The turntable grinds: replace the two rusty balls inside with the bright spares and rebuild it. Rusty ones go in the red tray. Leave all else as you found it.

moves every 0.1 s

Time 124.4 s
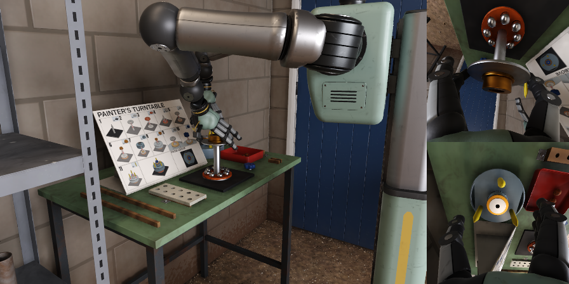C514 R490567628500600499590499456126t500426645i523574647m500573647r477575646e557474599 L501568542531583547412506547098t500559645i523418644m500443647r477418644e475481436

R501503498t500503499i500496500m500497500r500496500 L501499499501500500500
R502513498500500501500i500495500m500495500r500494501 L503503499
R502521498t500505500i500496500m500495500r500494500 L503507498501500500500
R502525499t500504500i500496500m500496500r500495500e495521500 L502509498
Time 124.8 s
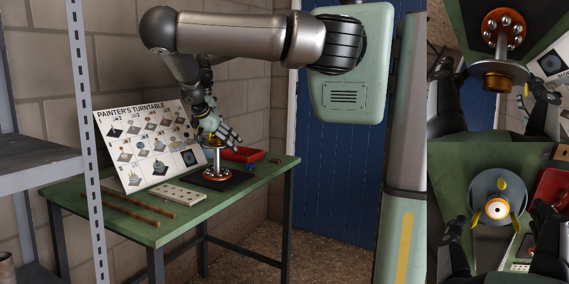C514 R490573628500600499590500456119t500430645i523569647m500568647r477568647e557477600 L502571542531582548412506547098t500559645i523418644m500443647r477418644e474482436

R501526499i500496500m500496500r500496500e494523500 L501509499
R502525499t500503500i500496500m500496500r500495500 L501510499
R501521498t500503500i500496500m500496500r500495500 L501508499
R501515498i500496500m500496500r500496500
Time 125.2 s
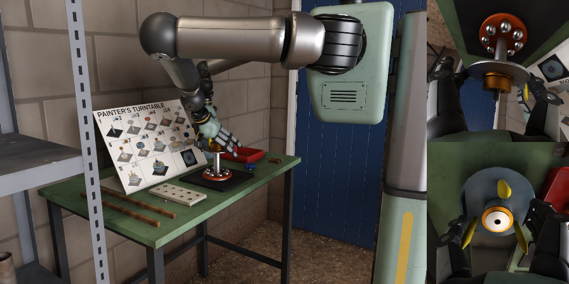C514 R490584628500600499590500456110t500434645i523563647m500562647r477562647e556485600 L501576542531582548412506547098t500559645i523418644m500443647r477418644e474485437

R502508499t500503500i500496500m500496500r500496500
R502503499t500503500i500496500m500496500r500496500
Rt500503500i500496500m500496500r500495500
Rt500503500i500496500m500496500r500495500
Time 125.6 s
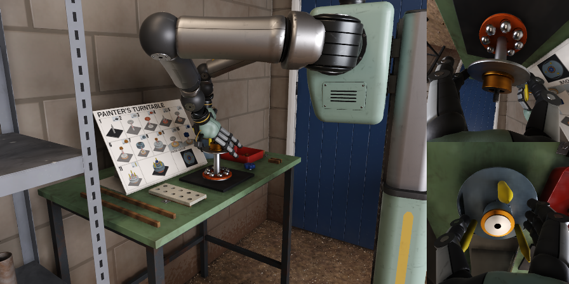C514 R490586628500600499590500456102t500438646i523558647m500558647r477557647e556487600 L501576542531582548412506547098t500559645i523418644m500443647r477418644e474485437

Rt500503500i500496500m500496500r500495500
Rt500504500i500496500m500496500r500495500
Ri500496500m500496500r500495500
Rt500504500i500496500m500496500r500495500
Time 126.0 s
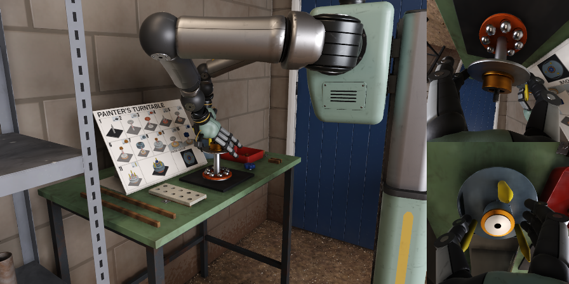C514 R490586628500600499590500456094t500441646i523554647m500553647r477551647e556486600 L501576542531582548412506547098t500559645i523418644m500443647r477418644e474485437

R502498499t500504499i500496500m500496500r500495500 L502498499
Rt500504499i500496500m500496500r500495500
Rt500504500i500496500m500495500r500495500
Rt500504500i500496500m500495500r500495500
